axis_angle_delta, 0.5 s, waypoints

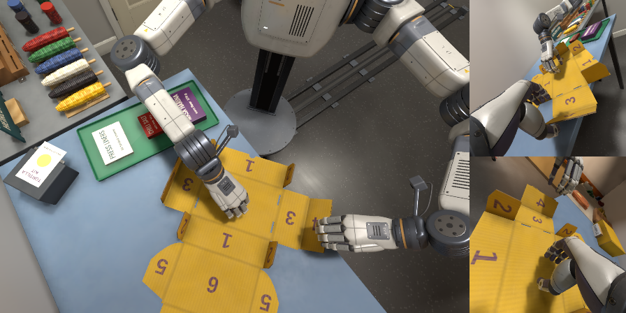R 619 -21 848, 0 0 -100, 46 89 0, 45, tips 15 17 124, 21 77 125, 4 77 125, -13 77 122, -28 79 109. L 640 245 916, 4 -23 -97, -20 95 -24, 58, tips 15 -10 124, 21 -83 125, 4 -83 125, -12 -84 122, -27 -85 110. Base. Camera 766 -9 1537, -36 -5 -93, -26 96 5

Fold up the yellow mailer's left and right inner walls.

right position: 0.0 0.0 0.0; gripper: 4.5; thumb: 0.0 0.0 0.0; index: 0.0 -0.1 0.0; middle: 0.0 -0.1 0.0; little: 0.0 0.0 0.0
left position: -0.7 1.0 -2.3; rotation: -0.74 -0.08 -0.67 13.7; gripper: 4.2; thumb: 0.0 -0.8 0.0; index: 0.0 0.9 0.0; middle: 0.0 1.0 0.0; ring: 0.0 0.9 0.0; little: 0.0 0.8 0.0
base: 0.0 0.0 0.0
